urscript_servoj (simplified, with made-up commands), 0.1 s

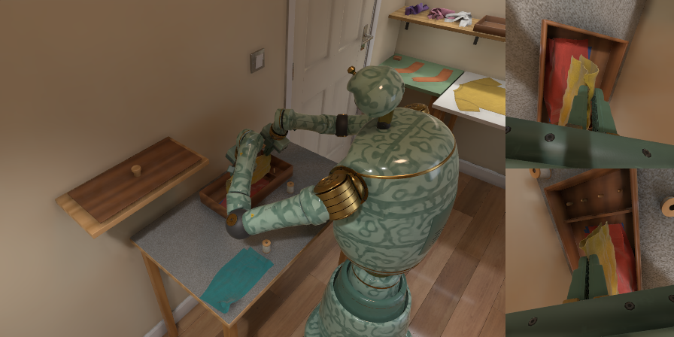R joints 70 10 -60 98 86 -135 24, 549 -24 179, 41 0 -91, -91 0 -41, 2. L joints 62 30 -48 110 89 -132 11, 552 163 177, 41 1 -91, 91 -1 41, 8. Torso joints 277. Base. Camera -255 926 1106, 53 -57 -63, -75 -67 -3
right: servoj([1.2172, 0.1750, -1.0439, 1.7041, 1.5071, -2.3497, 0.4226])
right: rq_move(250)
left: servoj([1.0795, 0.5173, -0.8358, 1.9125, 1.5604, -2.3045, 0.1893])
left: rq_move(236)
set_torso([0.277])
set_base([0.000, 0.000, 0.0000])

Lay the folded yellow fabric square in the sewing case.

right: servoj([1.2147, 0.1373, -1.0302, 1.5923, 1.3449, -2.2149, 0.2658])
right: rq_move(248)
left: servoj([1.0536, 0.4784, -0.7860, 1.8230, 1.4140, -2.2092, 0.0318])
left: rq_move(241)
set_base([0.000, 0.000, 0.0001])
